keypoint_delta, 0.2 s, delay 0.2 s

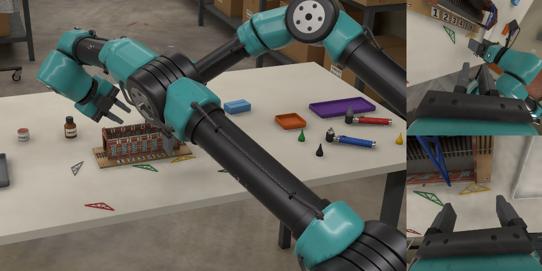R -39 733 1414, 0 100 1, 89 0 45, 82. L -194 608 1337, 64 67 38, 55 -74 39, 22. Camera 784, 1 45 90, 100 -1 0

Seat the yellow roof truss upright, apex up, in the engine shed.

R502506498498499494506500499 L500500500
